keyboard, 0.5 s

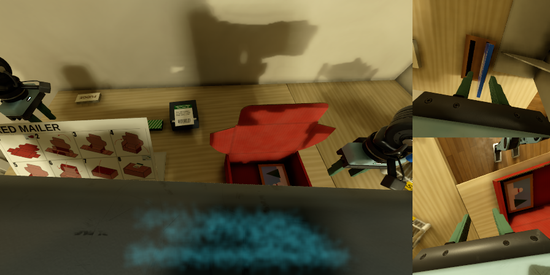R 394 464 198, 1 100 1, -100 1 4, 50. L -552 462 382, -1 100 1, 4 1 -100, 37. Base. Head 2 56. Camera 1419, 0 83 56, 100 0 0

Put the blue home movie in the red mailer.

L> a1 f37 s9
